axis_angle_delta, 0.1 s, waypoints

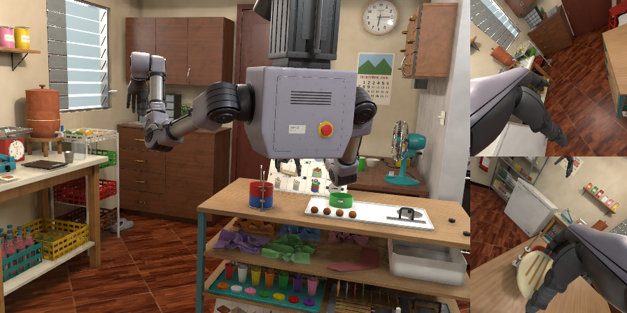R 571 -205 965, 8 27 -96, 27 92 28, 79, tips 17 -25 118, 23 70 126, 5 69 127, -11 40 66, -27 38 59. L 592 425 1214, 0 0 -100, -100 0 0, 96, tips 15 12 123, 26 -105 124, 5 -106 125, -16 -106 122, -40 -102 103. Base. Camera -1178 521 1357, 95 -27 -18, -26 -96 4

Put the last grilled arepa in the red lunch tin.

right position: 3.7 6.4 2.8; rotation: 0.74 -0.30 0.61 2.4; gripper: 6.5; thumb: -0.1 0.6 0.3; index: -0.1 -0.9 -0.2; middle: 0.0 -0.9 -0.3; ring: 0.0 0.0 0.1; little: 0.0 0.0 0.1
left position: 0.0 0.0 -0.1; rotation: -0.95 0.20 -0.23 0.1
base: 0.0 0.0 0.0
